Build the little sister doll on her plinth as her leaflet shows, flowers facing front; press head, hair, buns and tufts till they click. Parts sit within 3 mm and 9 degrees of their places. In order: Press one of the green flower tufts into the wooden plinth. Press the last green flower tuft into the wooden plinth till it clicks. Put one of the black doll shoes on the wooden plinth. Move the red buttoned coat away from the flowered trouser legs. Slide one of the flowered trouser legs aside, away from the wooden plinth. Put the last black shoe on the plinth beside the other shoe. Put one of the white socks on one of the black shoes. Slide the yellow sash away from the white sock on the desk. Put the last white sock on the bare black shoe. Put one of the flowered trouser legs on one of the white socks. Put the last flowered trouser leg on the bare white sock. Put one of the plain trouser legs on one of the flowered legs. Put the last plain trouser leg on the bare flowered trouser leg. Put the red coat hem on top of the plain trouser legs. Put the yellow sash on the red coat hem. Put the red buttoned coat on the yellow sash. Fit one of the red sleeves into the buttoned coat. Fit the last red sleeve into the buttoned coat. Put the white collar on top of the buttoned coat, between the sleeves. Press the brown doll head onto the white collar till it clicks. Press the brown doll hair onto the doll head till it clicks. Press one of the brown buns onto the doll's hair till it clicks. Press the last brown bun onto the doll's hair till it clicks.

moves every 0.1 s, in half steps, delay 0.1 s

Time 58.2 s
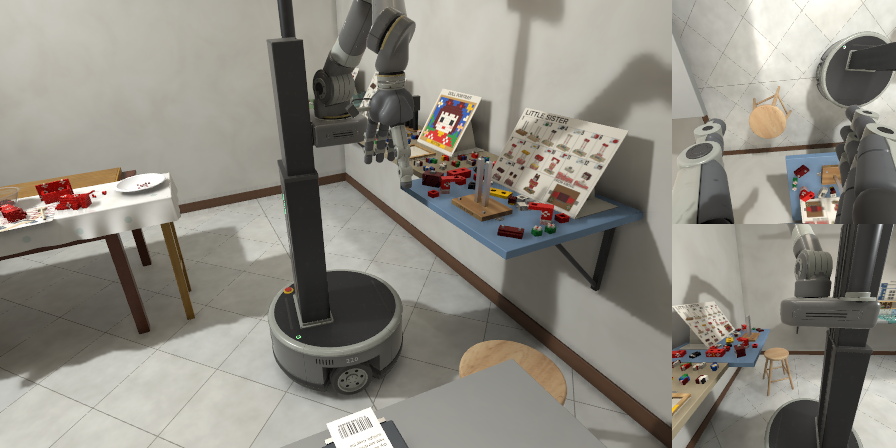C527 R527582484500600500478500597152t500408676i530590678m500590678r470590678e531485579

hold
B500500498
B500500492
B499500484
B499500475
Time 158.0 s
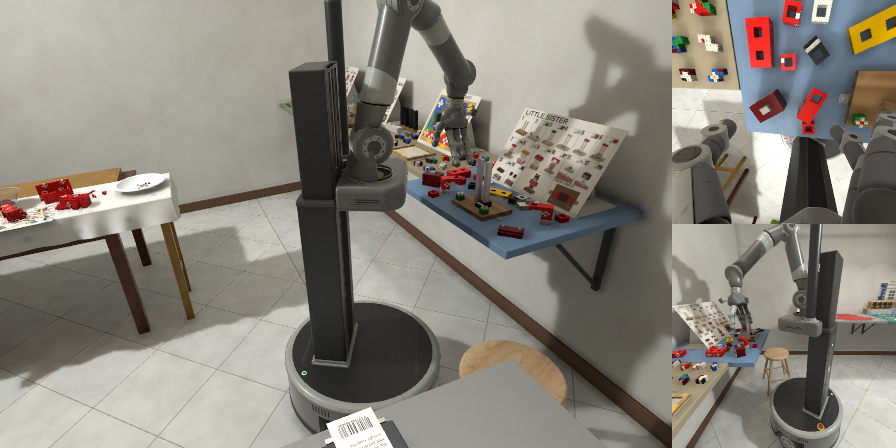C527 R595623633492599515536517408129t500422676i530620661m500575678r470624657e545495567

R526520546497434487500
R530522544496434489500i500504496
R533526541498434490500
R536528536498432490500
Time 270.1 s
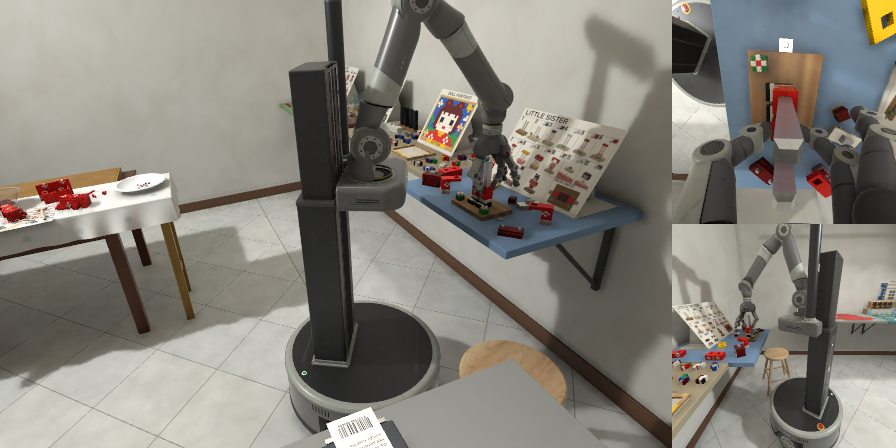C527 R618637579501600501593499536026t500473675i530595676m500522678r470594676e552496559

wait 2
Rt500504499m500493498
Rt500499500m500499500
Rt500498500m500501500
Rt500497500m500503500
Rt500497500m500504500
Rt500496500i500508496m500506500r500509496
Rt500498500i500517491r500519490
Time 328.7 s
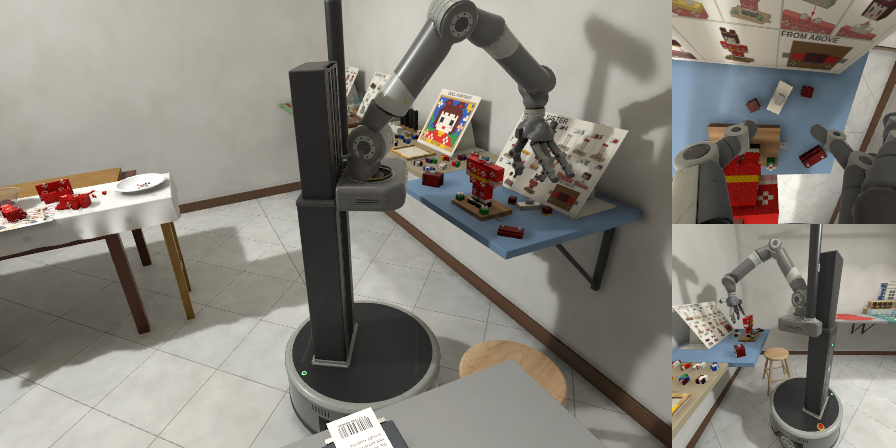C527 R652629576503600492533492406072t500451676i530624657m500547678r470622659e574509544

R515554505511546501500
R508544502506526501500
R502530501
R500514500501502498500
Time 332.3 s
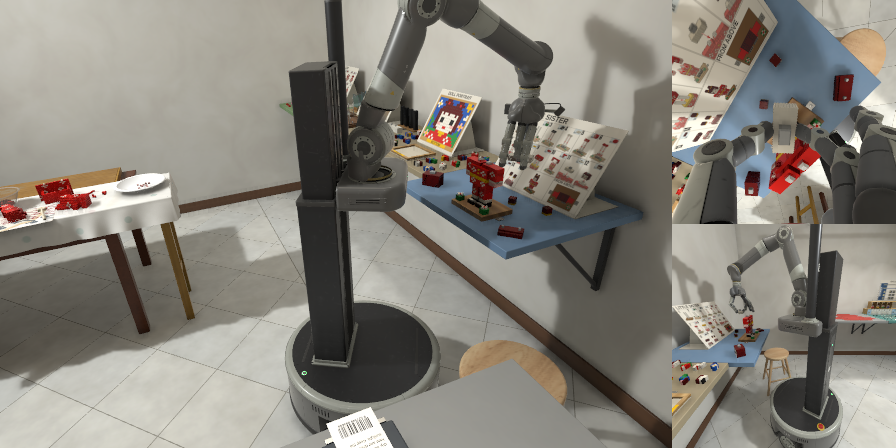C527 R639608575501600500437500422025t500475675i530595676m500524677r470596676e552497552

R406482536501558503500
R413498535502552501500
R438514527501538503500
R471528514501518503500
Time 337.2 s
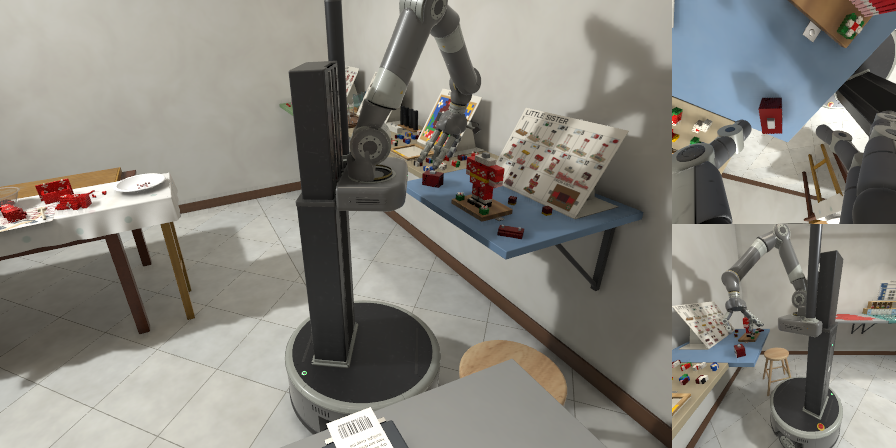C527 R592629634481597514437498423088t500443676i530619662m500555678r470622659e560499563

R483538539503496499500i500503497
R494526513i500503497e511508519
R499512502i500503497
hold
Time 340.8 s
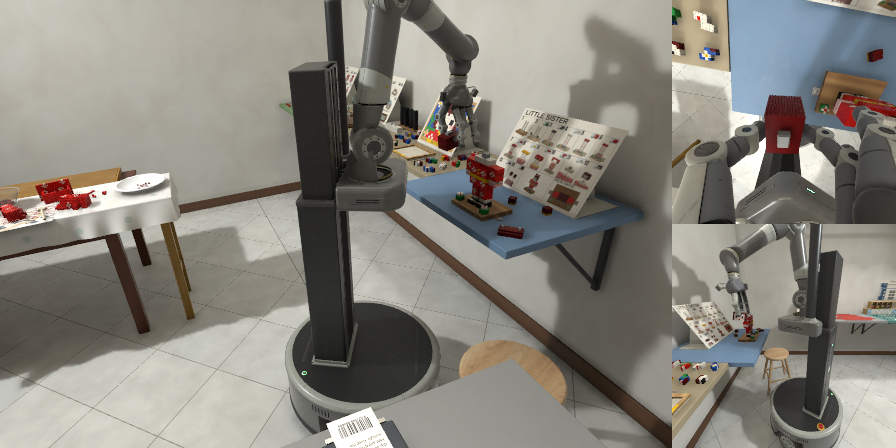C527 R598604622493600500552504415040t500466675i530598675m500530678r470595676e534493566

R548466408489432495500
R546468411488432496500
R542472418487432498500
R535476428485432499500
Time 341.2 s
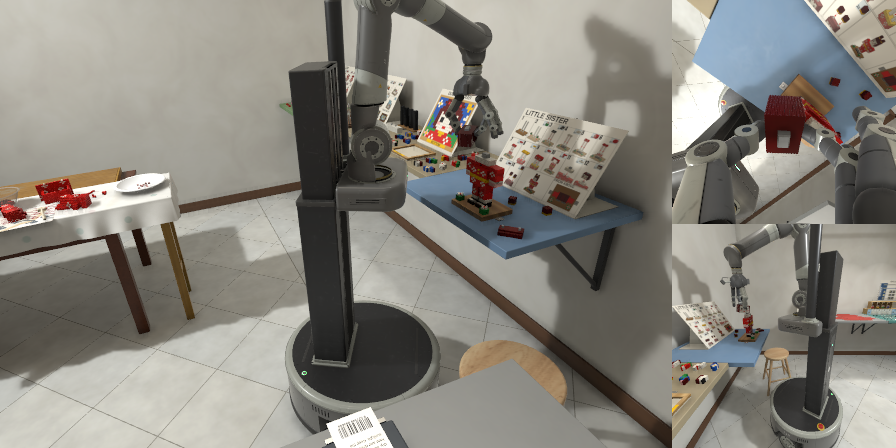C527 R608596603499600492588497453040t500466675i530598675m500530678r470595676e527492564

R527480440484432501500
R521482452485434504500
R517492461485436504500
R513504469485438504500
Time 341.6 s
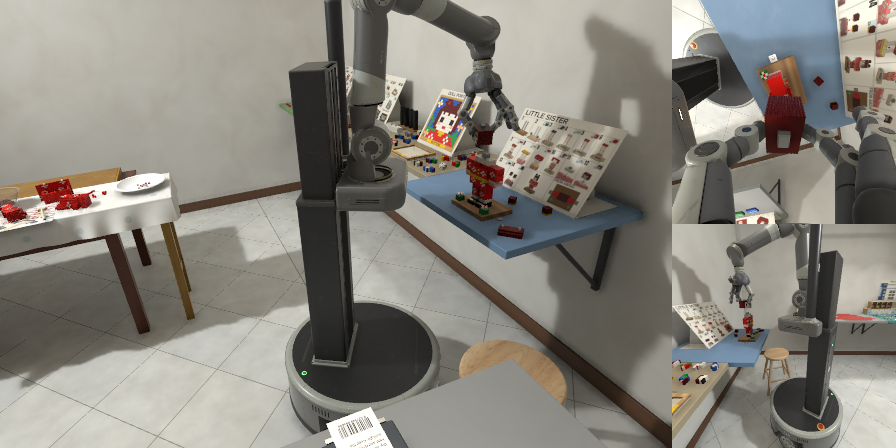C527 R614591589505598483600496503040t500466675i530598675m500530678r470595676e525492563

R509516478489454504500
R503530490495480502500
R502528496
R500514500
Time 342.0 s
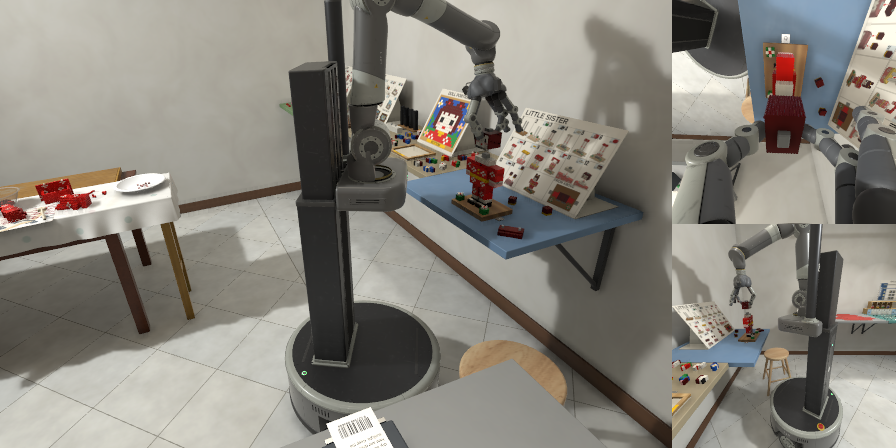C527 R616594584509597478593500536040t500466675i530598675m500530678r470595676e525492563

R497502501500500500500
hold
R500498500
R500502500
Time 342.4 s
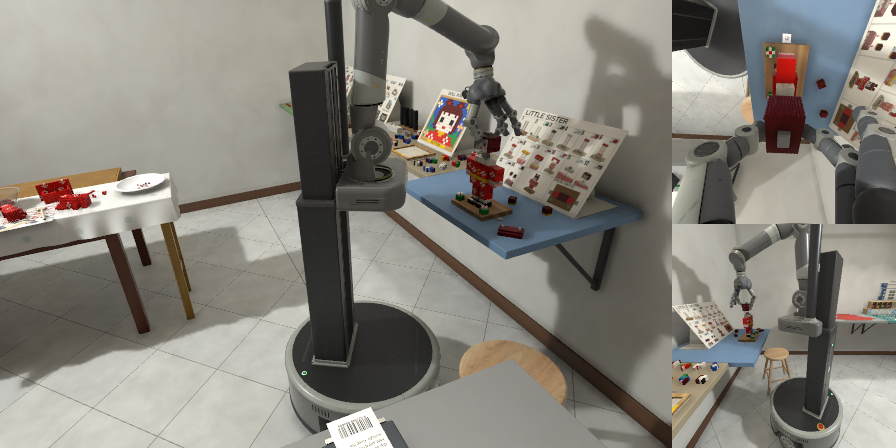C527 R616596584509597478593500536040t500466675i530598675m500530678r470595676e526492563

R499506502501500498500
R498510504
R497514501
R498516499
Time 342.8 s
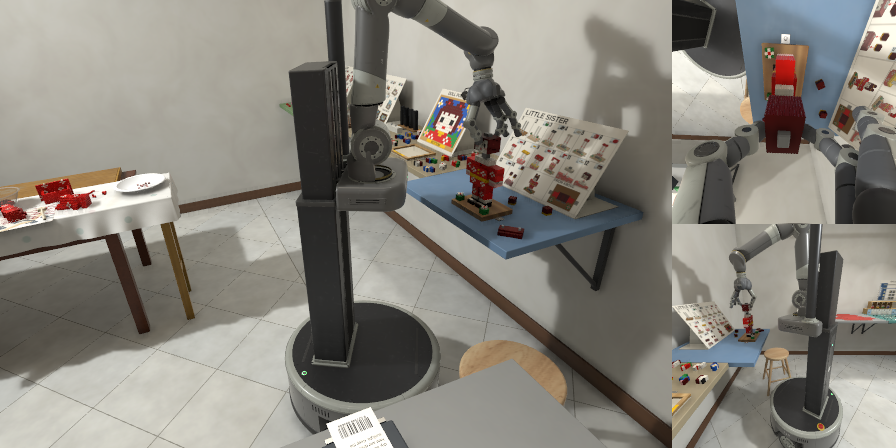C527 R616598584510597478593499536040t500466675i530598675m500530678r470595676e526492563

R500516500
R500514500
R500514500
R500516500500498500500
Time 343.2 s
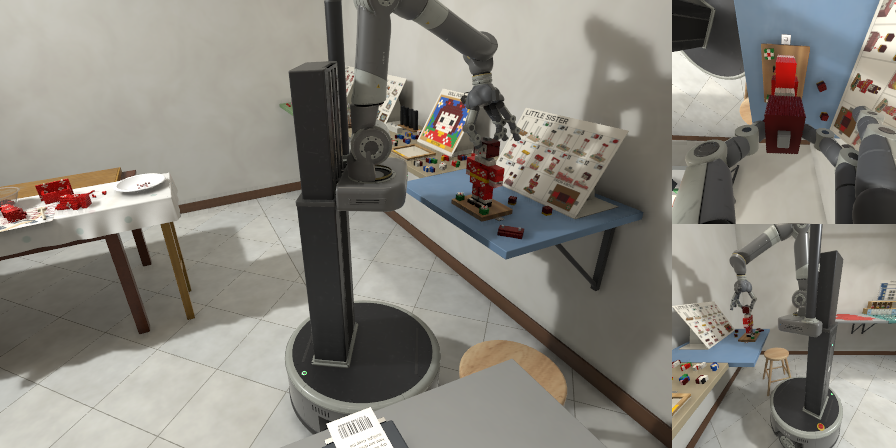C527 R616601584509597478593499536040t500467675i530598675m500531678r470595676e528492563

R500516500
R500518500
R500520500
R501518498
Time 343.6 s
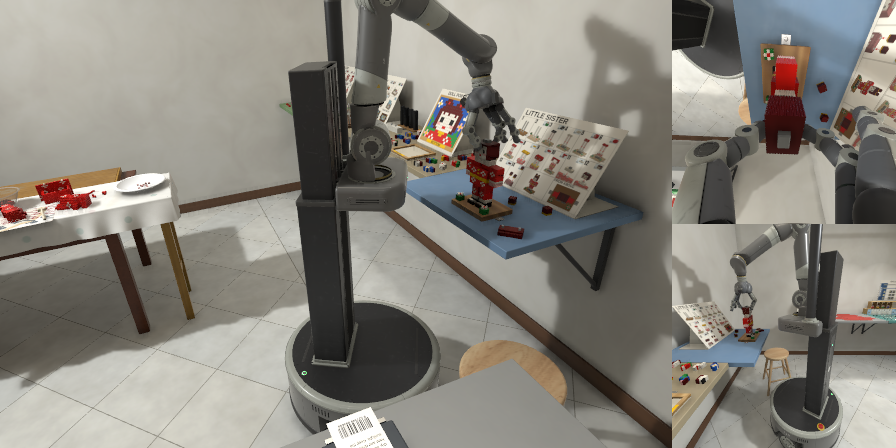C527 R616603584510597478593499537040t500467675i530598675m500531677r470595676e529492563

R500514500500500500500
R500510500
R500502500
R500498500
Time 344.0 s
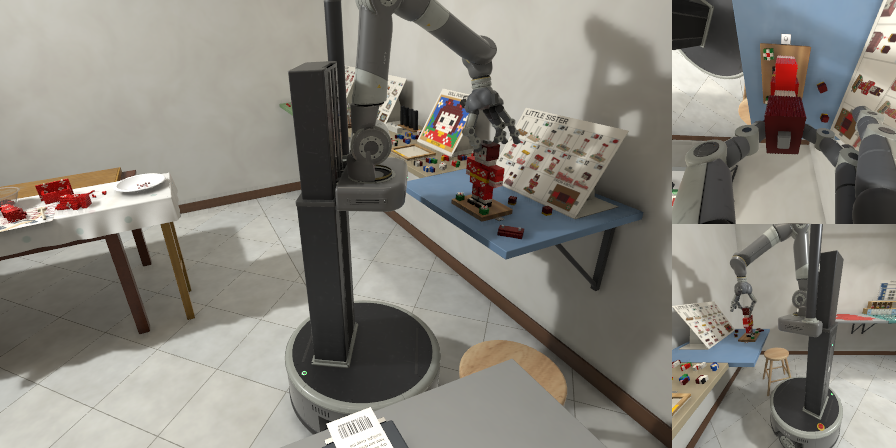C527 R616603584510597477593499537040t500467675i530598675m500531677r470595676e529492563

R500496500
hold
hold
hold
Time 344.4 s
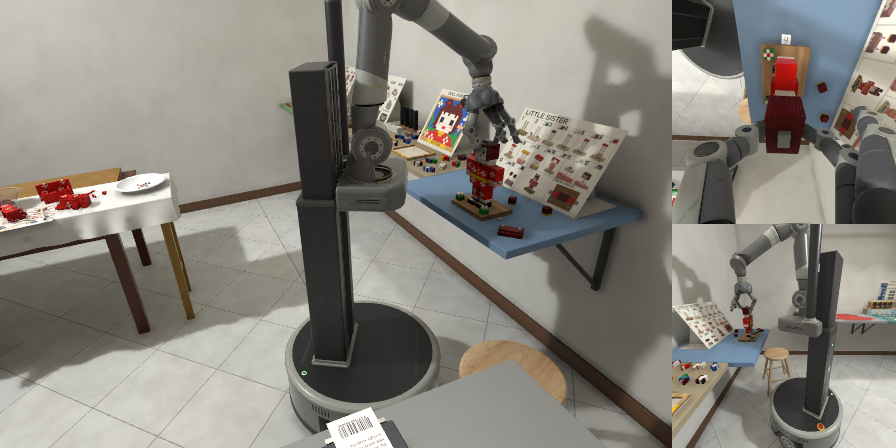C527 R616603584510597478593499537040t500467675i530598675m500531678r470595676e528492563

R500492500
R500488500
hold
hold
hold
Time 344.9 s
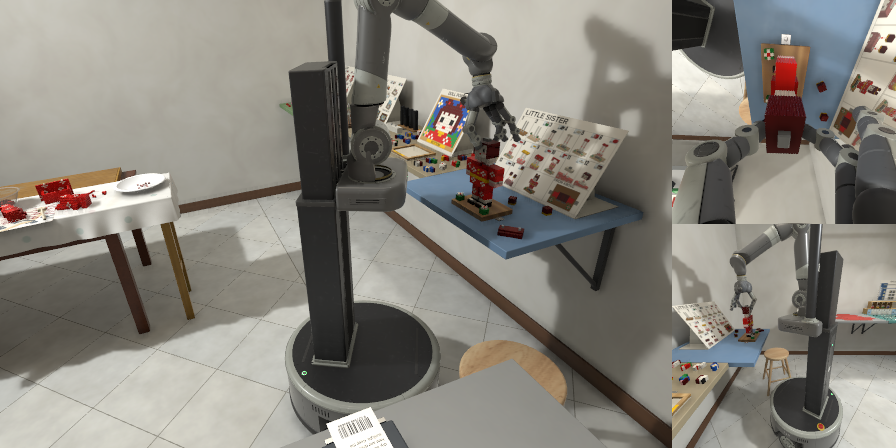C527 R616601584510597478593499537040t500467675i530598675m500531678r470595676e528492563

R498504499t500512497m500481495
R498508499t500499500m500499500
R500506500t500499500m500501500
R500498500t500498500m500502500
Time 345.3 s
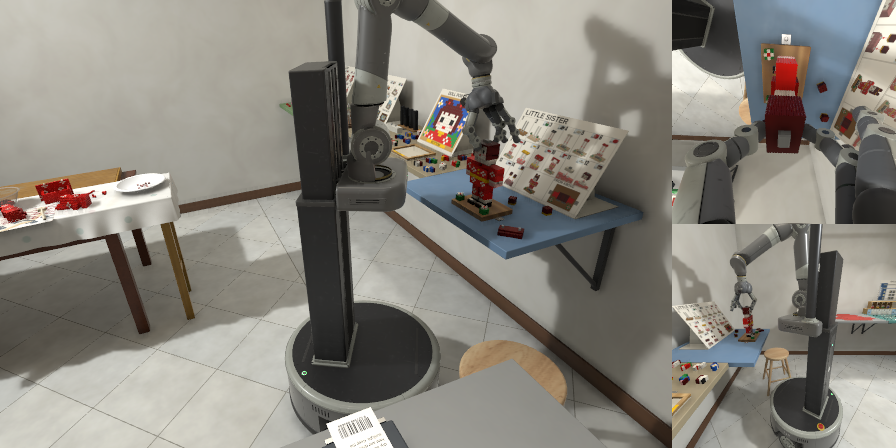C527 R616603584510597478593499537043t500465675i530598675m500532678r470595676e528492563

R500474500t500497500m500503500
R500458496502502501500t500492500i500508496m500508500r500509496
R508482475509514500500t500483500i500516491m500516499r500519490
R516520450515526501500t500477500i500516490m500522499r500520488
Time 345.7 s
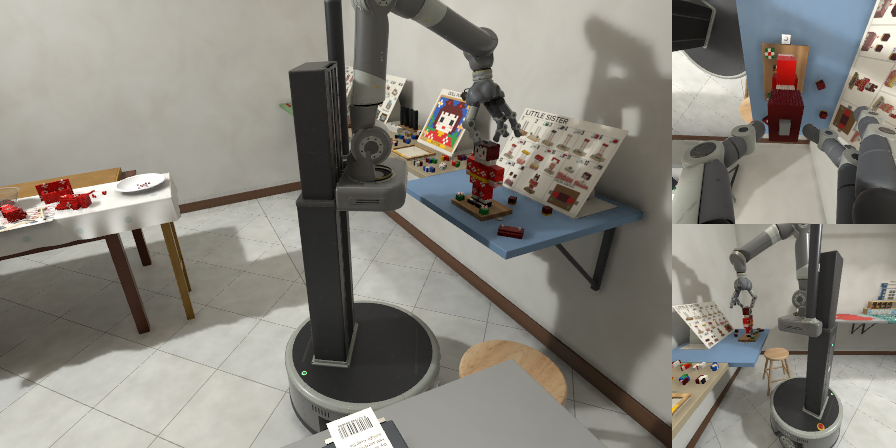C527 R616597584510597479594498535054t500460675i530602673m500538678r470599674e526492563

R521554435521534503500t500473500i500511492m500525500r500516489
R522572428521540502500t500480500i500505496m500519500r500512490
R519578425518546500500i500506495r500509493
R518574422515550501500i500513489
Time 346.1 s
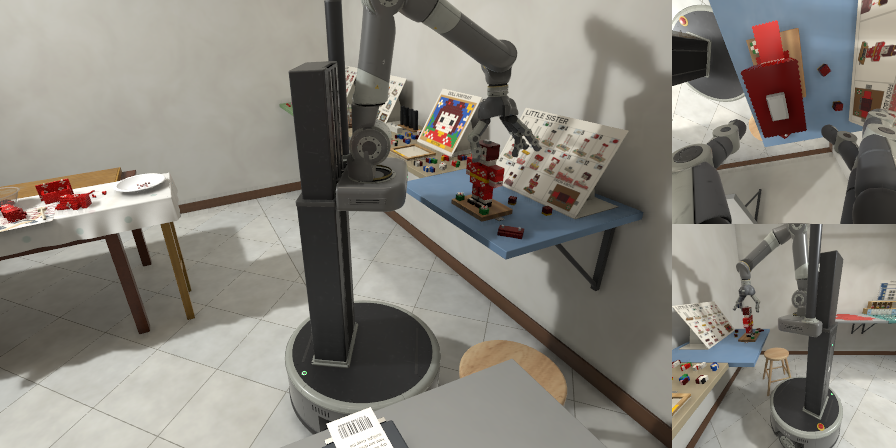C527 R620610569504600491600497507107t500434676i530613667m500565678r470620661e531492561

R517570419512554499500i500511491r500503498
R516570419507556499500i500510491
R511570419504552500500i500505496
R511570419504542500500i500503497
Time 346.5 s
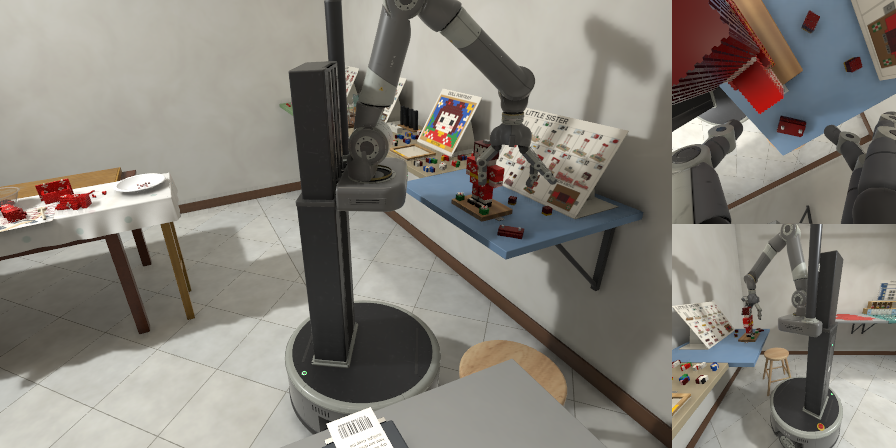C527 R624626552501600498594499466112t500431676i530622659m500567678r470625657e544494555

R507568423503524499500
R502566432e546520460
R500554460
R499540484
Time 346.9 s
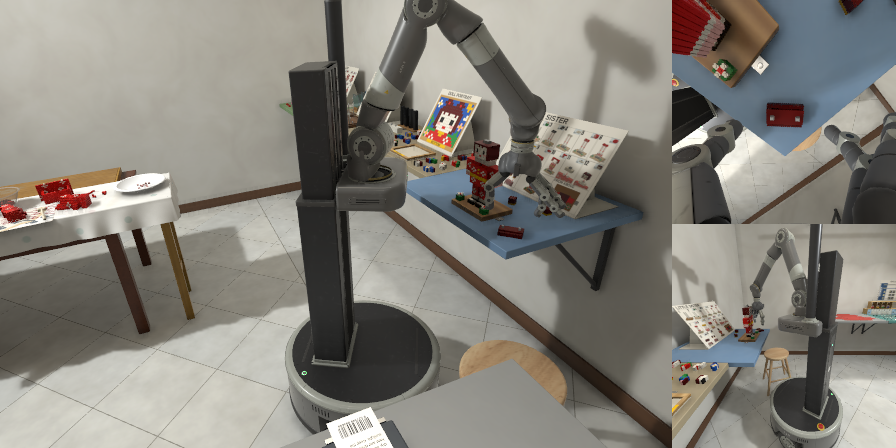C527 R625641536500600500588500452112t500431676i530625657m500567678r470625657e557499547

R499520497498498499500
hold
hold
hold
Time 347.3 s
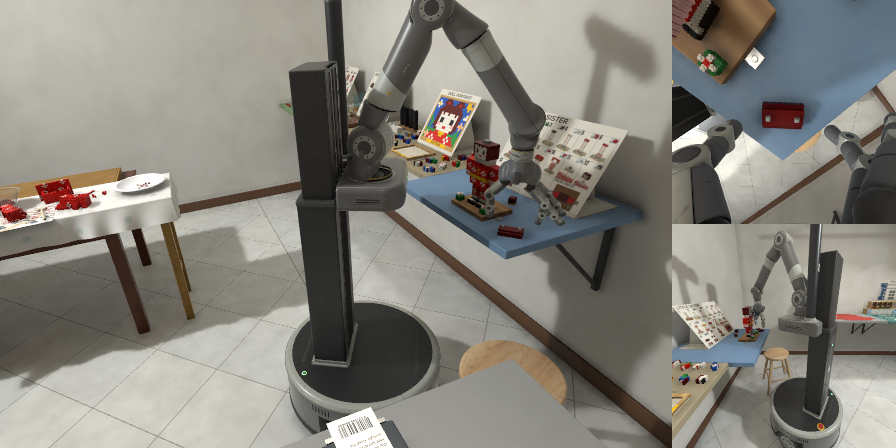C527 R625644535500600500588500453112t500431676i530625657m500567678r470624657e560501545

R499524502t500505500m500495500
R499546502t500512500m500488500
R502548501m500487500
R500538500500500500500t500509500m500488500
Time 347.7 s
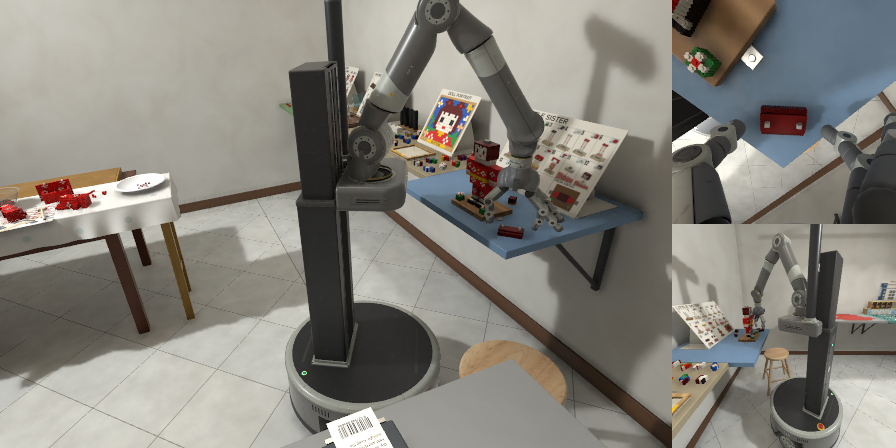C527 R625651535500600500588500453098t500437676i530625657m500559678r470625657e564503544

R498522499t500505500m500488500
R500510500t500504500m500488500
Rt500506500m500489500
Rt500508500m500495500
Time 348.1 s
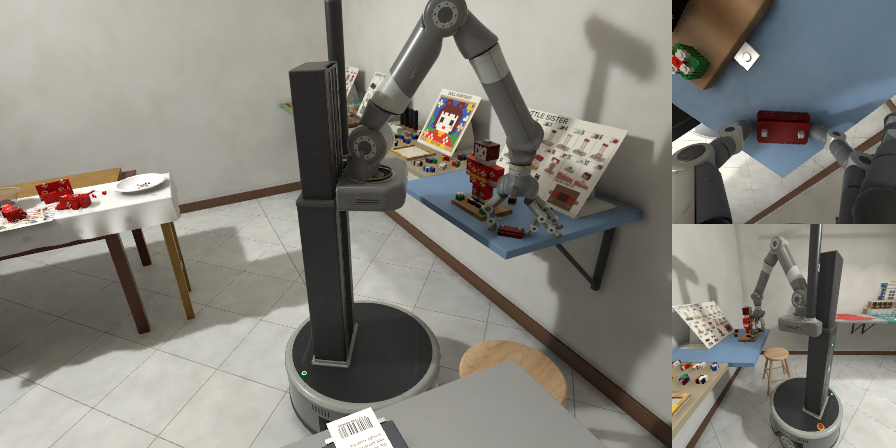C527 R625655535500600500588500453077t500444676i530625657m500545678r470624657e568505543

Rt500511500m500496500
Rt500501500m500499500
Rt500507499i500496503m500485497r500498501
Rt500515498i500493506m500471493r500495504
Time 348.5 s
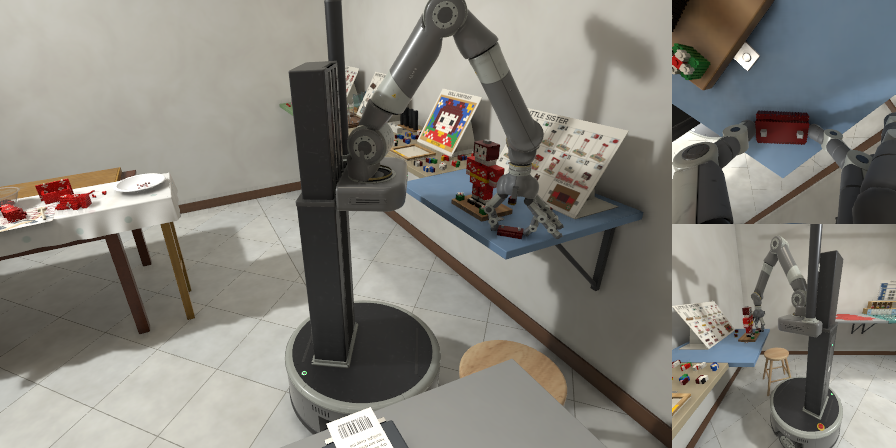C527 R625655535500600500588500453069t500450676i530625657m500542678r470624657e568505543

Rt500523496i500493506m500463489r500493506
Ri500492506m500466489r500492506
R500492500t500526495i500492506m500464489r500492506
R500482500i500492506r500492506
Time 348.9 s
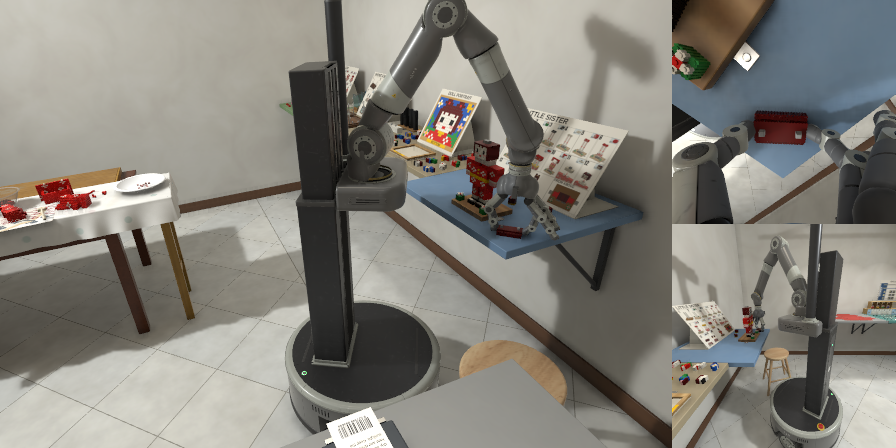C527 R625655535500600500588500453065t500450676i530616664m500538677r470616664e568505543

R500456500i500492505r500492505
R499432502i500492505r500492505
R500408513500506500500i500492505r500492505
R501396525502512501500t500524496i500492505r500492505
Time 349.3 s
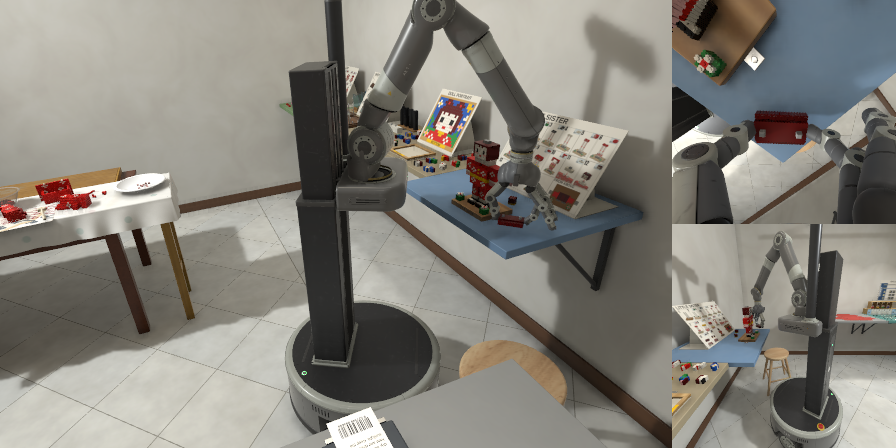C527 R625643536501600500588499452064t500451676i530606671m500539678r470606671e561501545

R502390532502516501500i500492504m500464489r500493504
R501392534499518502500
R501392538499518502500
R501394543501518503500i500497501m500465489
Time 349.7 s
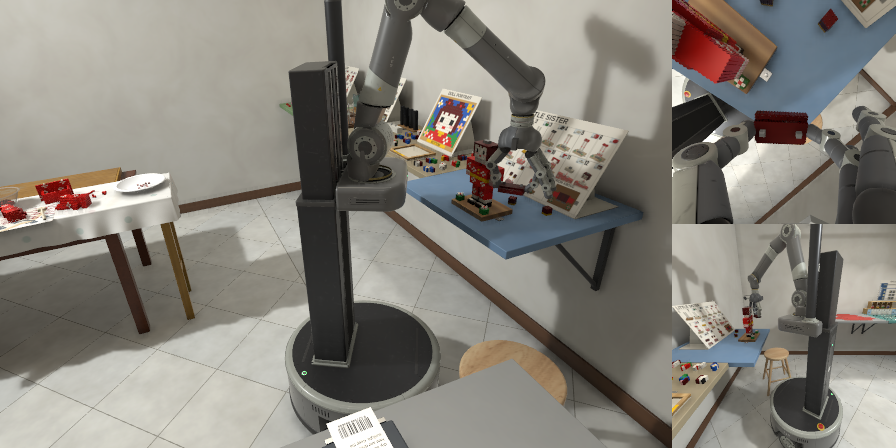C527 R625619543501600500581499442064t500451676i530597675m500539678r470599675e545495553

R498398550501520503500
R496404558501524503500
R491414572501530503500
R488428583501534503500
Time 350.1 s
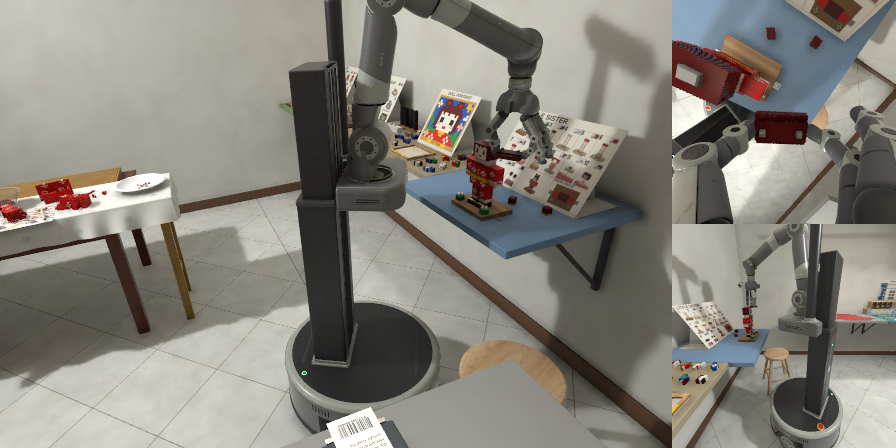C527 R624597555501600500570499429064t500451676i530595676m500539678r470599675e533492558

R484446597502536501500
R478462603502538501500
R472482593499538502500
R467502575499534502500
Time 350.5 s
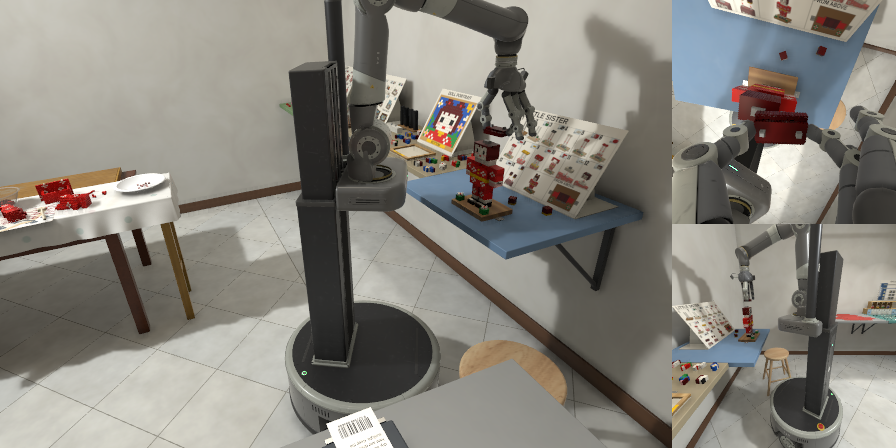C527 R620586576501600500547500412064t500451676i530595676m500539678r470599675e526491561

R479522543502518501500
R494530513
R500522500502500501500
hold
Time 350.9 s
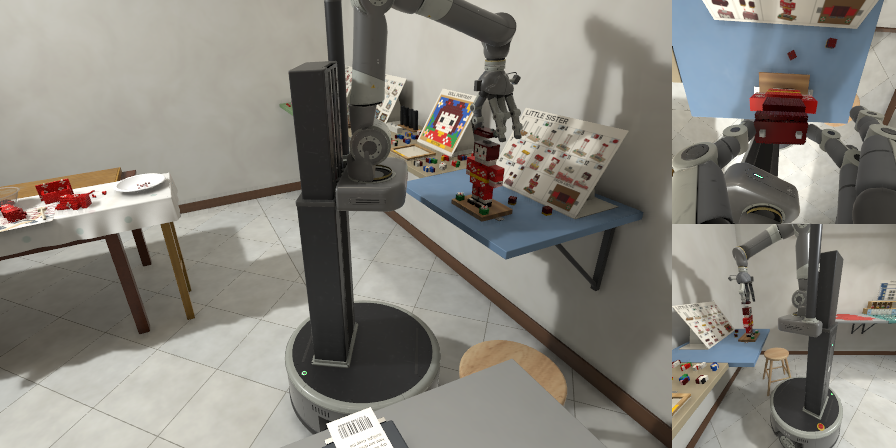C527 R616591583500600500536500407064t500451676i530595676m500539678r470599675e525491562

hold
hold
R503502495496498498500
R503506495493498496500
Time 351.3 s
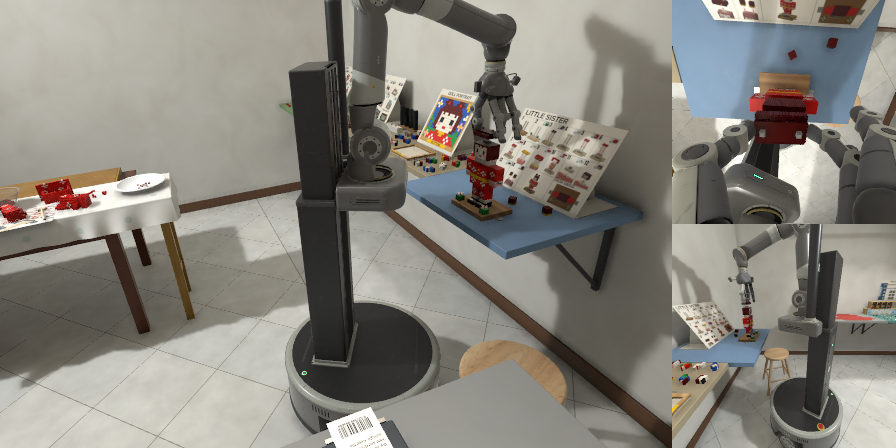C527 R616591583500600500536500407064t500451676i530595676m500539678r470599675e525491562

R504510497
R501512498
R501514498
R500514500
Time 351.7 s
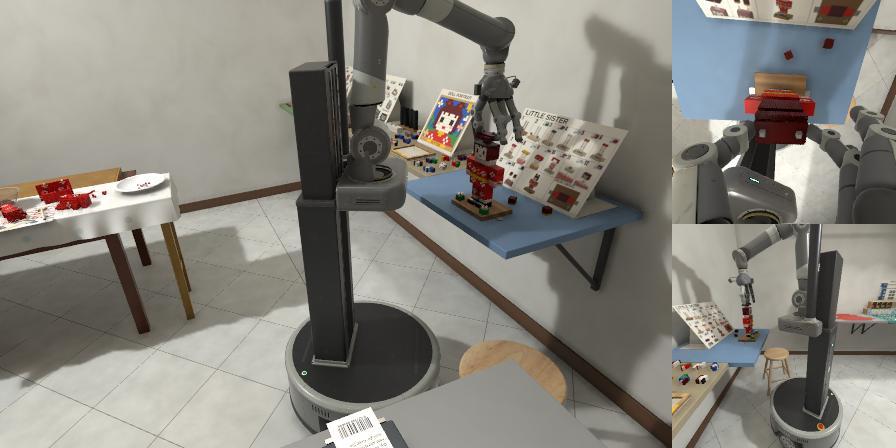C527 R617594582501600497537497407064t500451676i530595676m500539678r470599675e525491562

R500514500
R500512500
R500510500
R500510500
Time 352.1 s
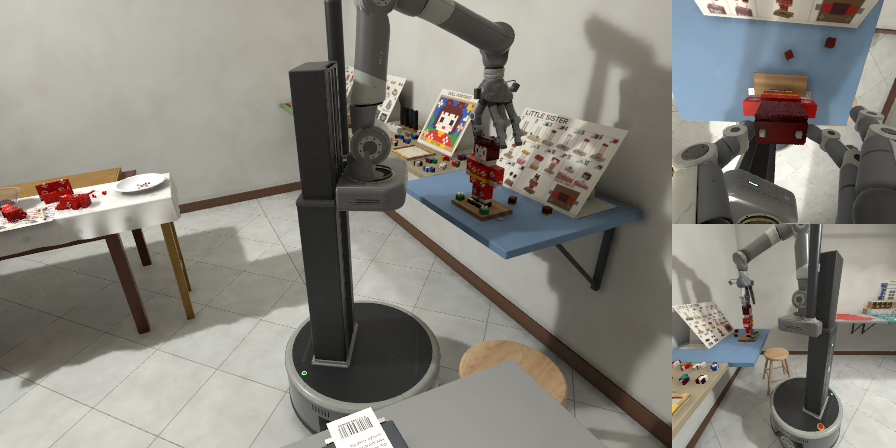C527 R617596583501600497537497407064t500451676i530595676m500539678r470599675e527492562

R498512499
R498514499
hold
hold
R501504498497500501500
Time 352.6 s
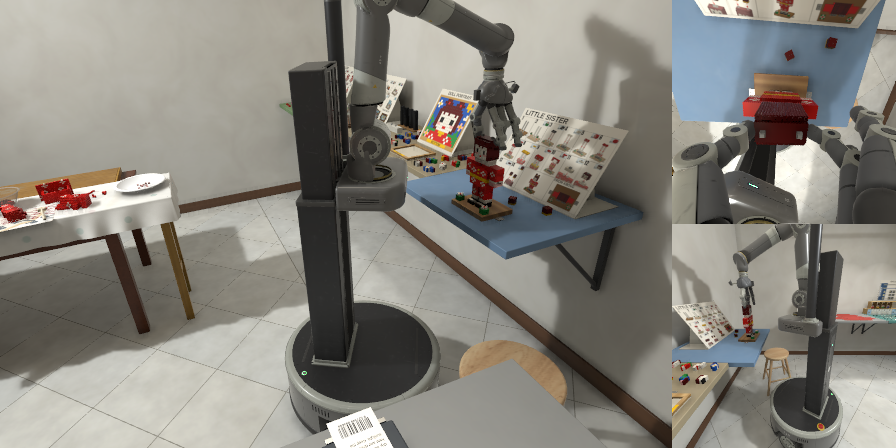C527 R617597583502600497537497407064t500451675i530595676m500539678r470599675e527491562

R501500498
R500498500
R498496499
hold
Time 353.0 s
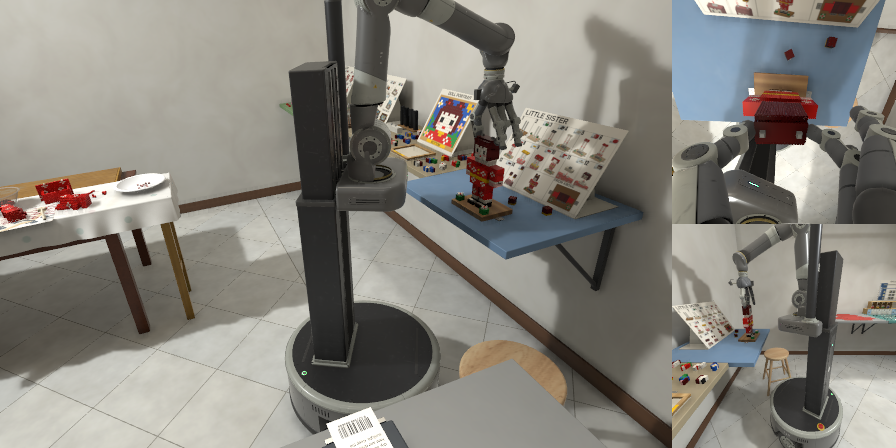C527 R617597583501600497537497407064t500451675i530595676m500539678r470599675e527492562

hold
R501498498
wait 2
R501494498
R501488498
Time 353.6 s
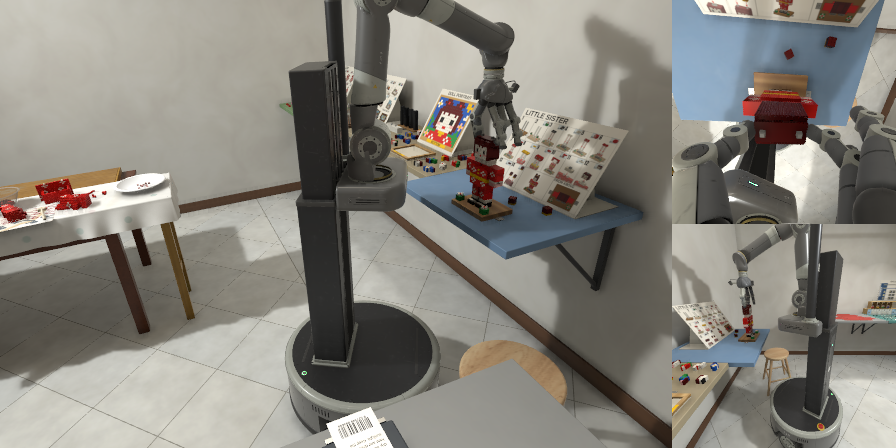C527 R617597583501600497537496407064t500451676i530595676m500539678r470599675e527492562

hold
hold
R500500500
hold
hold
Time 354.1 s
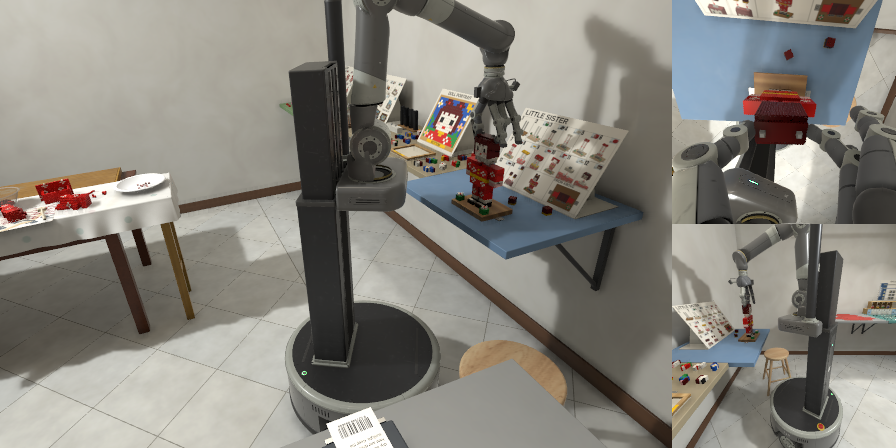C527 R617595583501600497537496407064t500451676i530595676m500539678r470599675e526492562

hold
R500504500t500512499m500482496
R500508500t500500501m500499500
Rt500499500m500501500
Rt500498500m500502500
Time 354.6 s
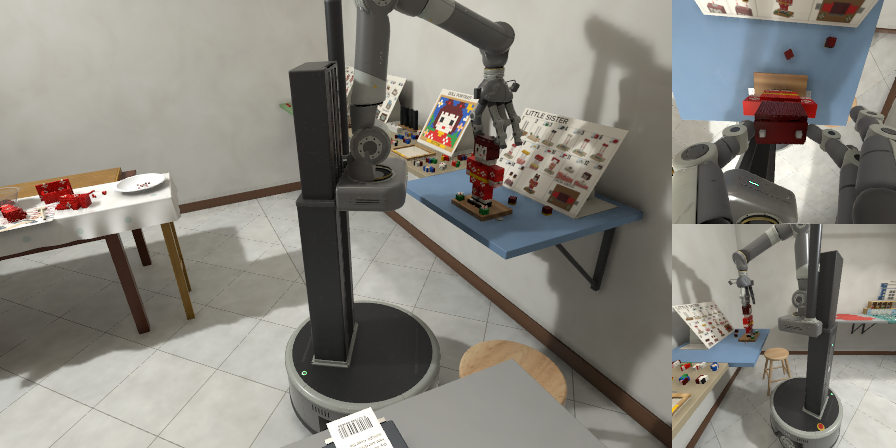C527 R617596583501600496537496407067t500449676i530595676m500540678r470599675e527492562

R500488500t500497500m500503500
R500474500t500494500i500509496m500510500r500507496
R503460499501502498500i500517491m500510500r500515491
R512458499504508497500t500499500i500517490m500507500r500520487
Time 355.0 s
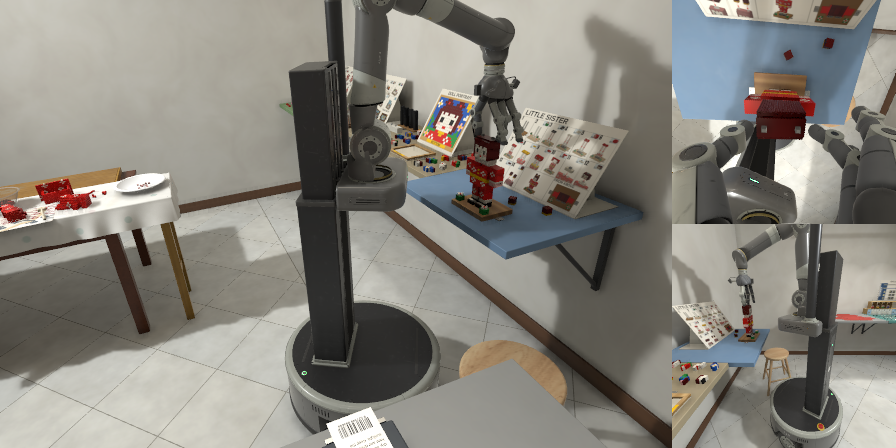C527 R617592583501600496537496407078t500445676i530599674m500547678r470602673e526491562

R540486500509526491500t500503500i500516489m500502500
R571522497512542486500i500514489r500511491
R579560490508544493500i500511492r500507494
R573584483502536501500i500507495
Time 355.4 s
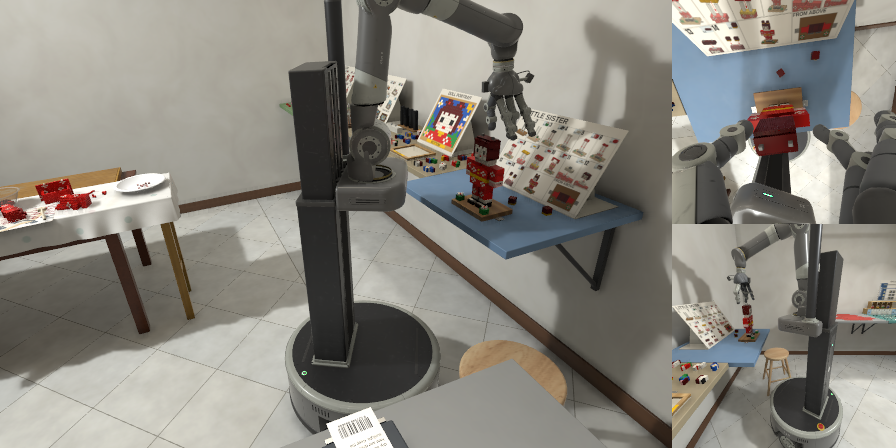C527 R628592582508600501515500401081t500446676i530620661m500551678r470621661e529492561

R565598476496528507500
R560602474494522508500r500501499
R560600469496512504500
R562598468497500501500e596542481
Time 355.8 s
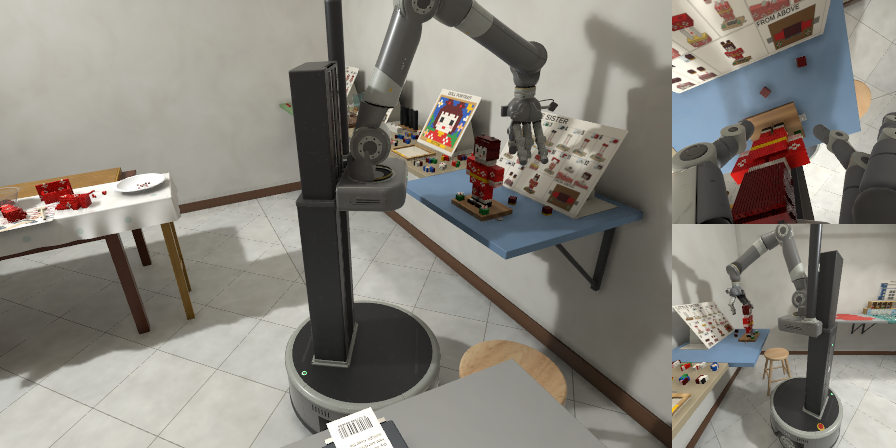C527 R642613576502600497495497400080t500447676i530624657m500551678r470624658e553497558

R566592466500484496500e585542473
R571588464505472489500
R570582466507464486500
R565576467505462485500
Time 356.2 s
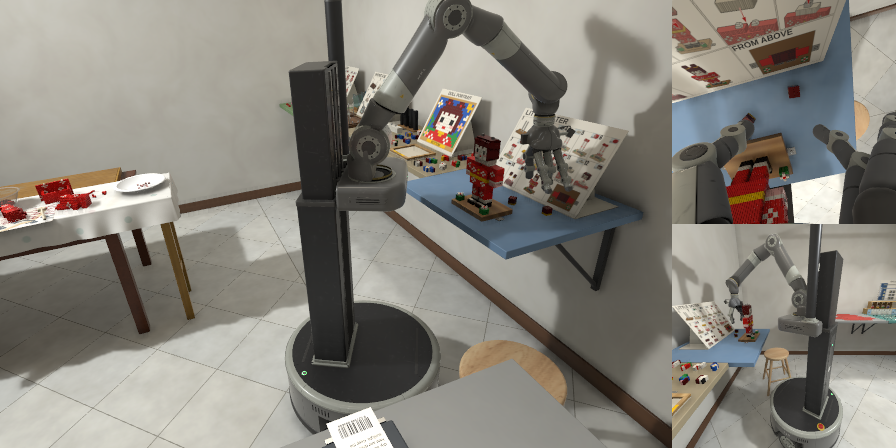C527 R657633569505600500510499400080t500447676i530624657m500551678r470624657e572506553

R542560478504474488500
R518544491502488492500
R504524500
hold
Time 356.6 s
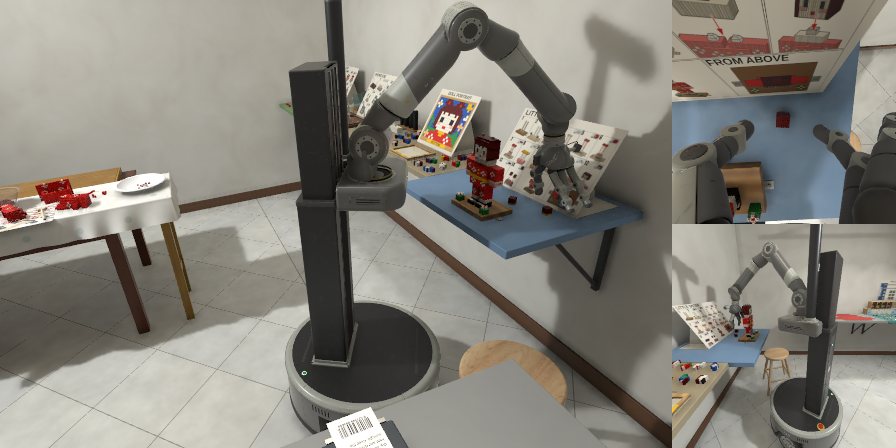C527 R665645565511599503526500403080t500447676i530624657m500551678r470624657e581514547

R500500500501500498500
hold
hold
hold
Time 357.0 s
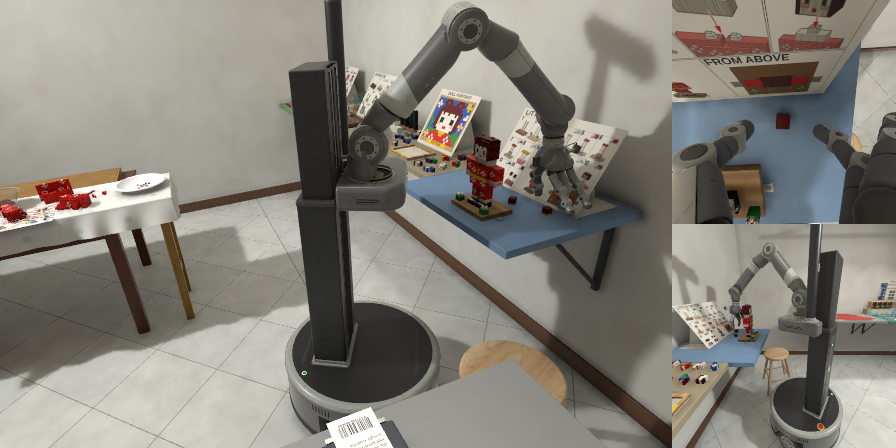C527 R665645565512599503526500403080t500447676i530624657m500551678r470624657e582514547

hold
R500520500t500508500m500492500
R500538500t500512500m500488500
R500540500t500512500m500488500
R500530500t500512500m500488500
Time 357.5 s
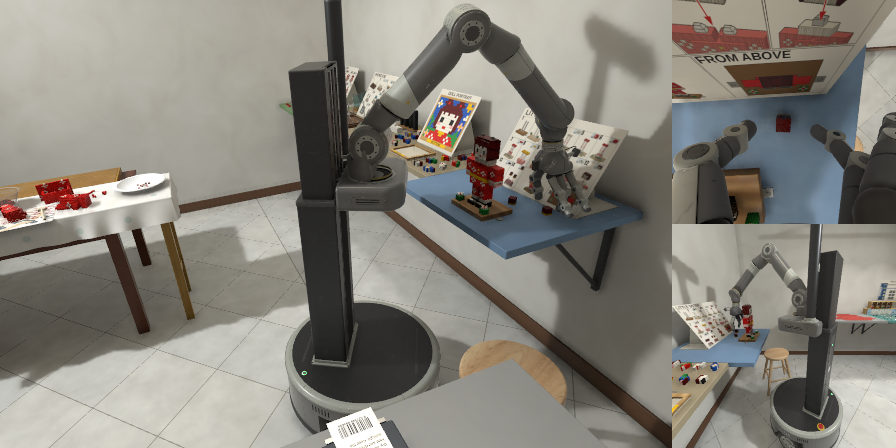C527 R665649565512599503526500403069t500452676i530624657m500545678r470624657e584515547

R498518499t500512500m500488500
R500510500t500513500m500487500
Rt500513500m500487500
Rt500513500m500487500
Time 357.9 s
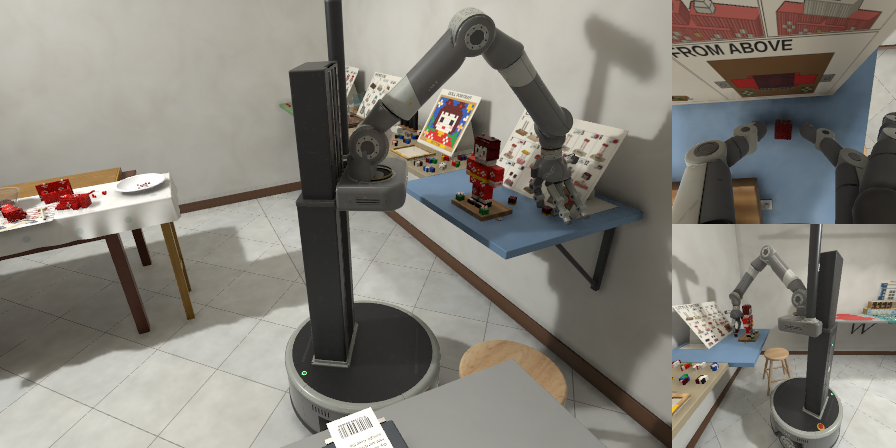C527 R665654565512599503526500403040t500466676i530624657m500530678r470624657e586518547

Rt500503499m500496499
Rt500510497i500498502m500486495r500496503
Rt500505498i500500499m500492497r500499500
Rt500514495i500497502m500481493r500495504
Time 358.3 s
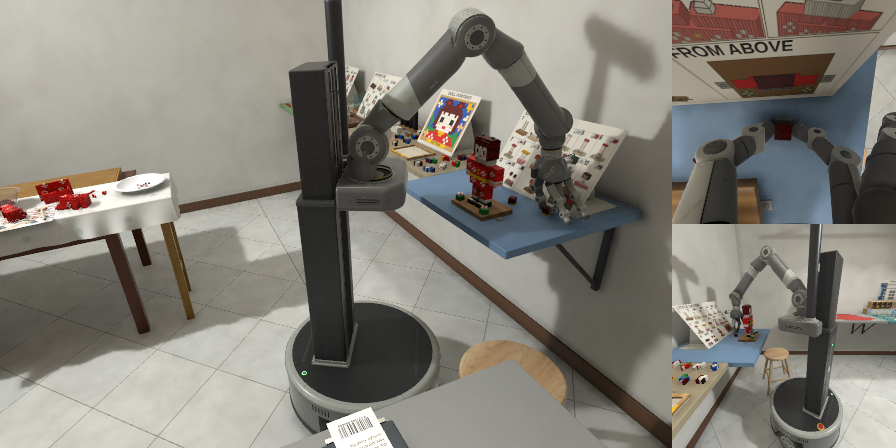C527 R665654565512599503526500403020t500476676i530624658m500519677r470623658e586518547

Rt500521492i500494505m500470487r500494505
Rt500523491i500493505m500467484r500492506
Ri500494504r500492506
R500498500i500496503r500492505
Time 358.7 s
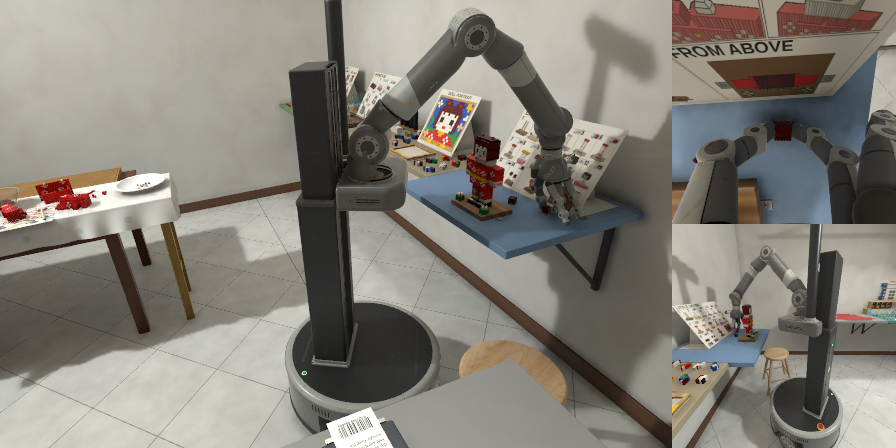C527 R665654565512599503526500403017t500478675i530614666m500518677r470616663e586518547

R500490500i500499501r500492505
R498478499r500492505
R493452501500506500500r500492505
R484424501499516502500r500492504
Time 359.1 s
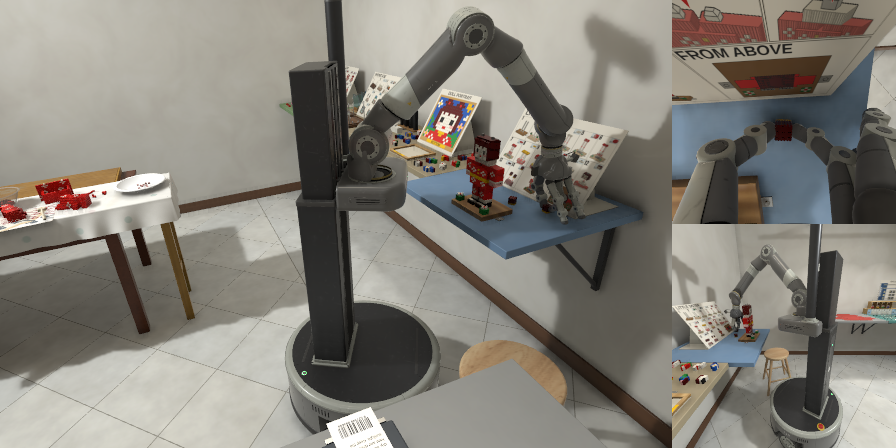C527 R665651565512599503526500403016t500478675i530608670m500518677r470607669e585516547

R468402502501536503500i500499500r500492504e433448518
R451394505500556504500r500493504e419444525
R441390507500564504500
R438392507500566504500i500495503
